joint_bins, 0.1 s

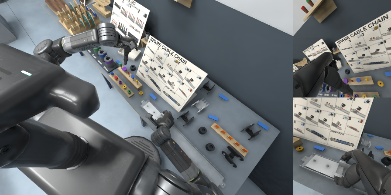R joints 9 39 -59 132 -11 -76 99, 312 -80 36, 16 42 -89, 94 -34 1, 52, tips 16 12 124, 24 79 126, 7 79 125, -10 43 56, -22 42 51. L joints 76 50 -65 117 56 -89 60, 476 194 274, 0 0 -100, -100 0 0, 72, tips 15 12 123, 15 -105 124, 6 -44 75, -10 -40 68, -22 -39 62. Torso joints 395. Base. Camera 48 -164 817, 39 25 -88, 49 -87 -3

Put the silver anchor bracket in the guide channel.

128 128 128 128 128 128 128 100 128 115 130 128 134 129 129 134 129 128 128 128 128 128 128 127 128 128 128 129 130 123 172 128 123 130 128 133 129 128 128 128 128 128 128 128 128 128 128 128 128 128
